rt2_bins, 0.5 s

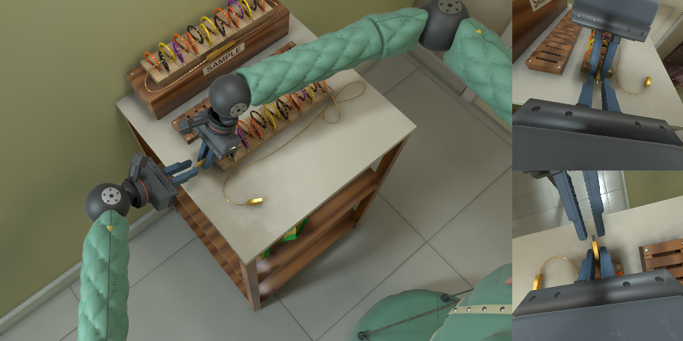R 786 212 36, 3 44 -90, 100 -5 0, 10. L 788 254 51, -5 -91 -42, -100 5 0, 16. Camera 337 422 1017, 32 -26 -91, -67 -74 -2

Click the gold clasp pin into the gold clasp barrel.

0 128 128 128 128 128 128 254 117 146 133 133 127 125 186
